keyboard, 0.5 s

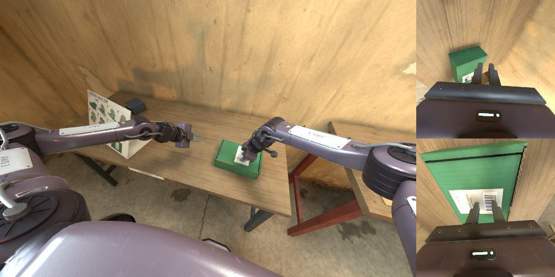R 189 618 422, -19 96 21, -35 14 -93, 28. L -56 525 476, 59 66 47, 11 -63 77, 13. Base. Head 20 48. Camera 709, 0 74 67, 100 0 0

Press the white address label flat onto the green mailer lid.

R> d12 r28 s7 i1 e1 z40 L> a13 r16 s22 k10 q8 j10 z40
